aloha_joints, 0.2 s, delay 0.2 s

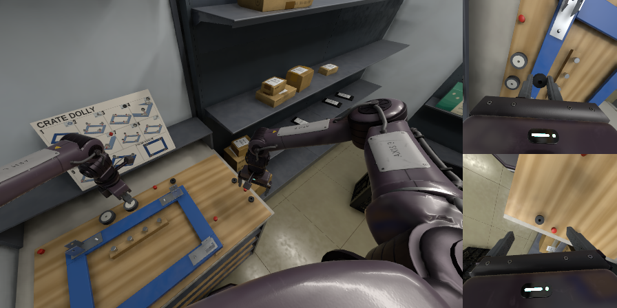R joints 88 44 -121 91 -57 -2 -1, 477 -256 123, 0 0 -100, 68 73 0, 110. L joints 86 32 -110 64 -69 6 -112, 583 249 173, 0 0 -100, -83 -56 0, 28. Torso joints 920. Base. Camera 132 -27 790, 63 -23 -74, -34 -94 0
[1.507, 0.555, -1.911, 1.120, -1.202, 0.110, -1.948, 0.25, 1.536, 0.769, -2.113, 1.582, -1.002, -0.033, -0.013, 1.00, 0.920, 0.000, 0.000, 0.000]

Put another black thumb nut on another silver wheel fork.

[1.507, 0.556, -1.911, 1.120, -1.202, 0.110, -1.948, 0.00, 1.435, 0.717, -2.126, 1.483, -0.918, -0.056, -0.045, 0.62, 0.920, 0.000, 0.000, 0.001]
